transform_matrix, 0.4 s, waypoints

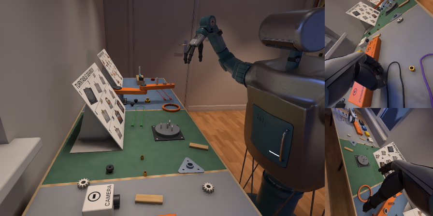R 315 -451 293, 0 0 -100, 87 50 0, 96, tips 15 -12 123, 24 105 124, 6 106 125. L 586 446 31, 1 0 -100, -50 87 0, 24, tips 15 -28 124, 24 -67 125, 6 -67 125. Base. Camera 742 523 440, -24 -89 -38, -97 24 5
right matrix: -0.501 0.865 0.004 0.315 0.865 0.501 -0.002 -0.451 -0.003 0.002 -1.000 0.293; gripper: 0.096; thumb: 0.015 -0.012 0.123; index: 0.024 0.105 0.124; middle: 0.006 0.106 0.125
left matrix: -0.866 -0.500 0.005 0.586 -0.500 0.866 0.000 0.446 -0.004 -0.003 -1.000 0.031; gripper: 0.024; thumb: 0.015 -0.028 0.124; index: 0.024 -0.067 0.125; middle: 0.006 -0.067 0.125
base: 0.000 0.000 0.000

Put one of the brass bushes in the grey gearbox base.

right matrix: -0.502 0.865 0.002 0.315 0.865 0.502 -0.004 -0.451 -0.004 -0.001 -1.000 0.294
left matrix: -0.866 -0.500 0.003 0.549 -0.500 0.866 0.000 0.441 -0.003 -0.002 -1.000 0.080; gripper: 0.023; middle: 0.006 -0.066 0.125
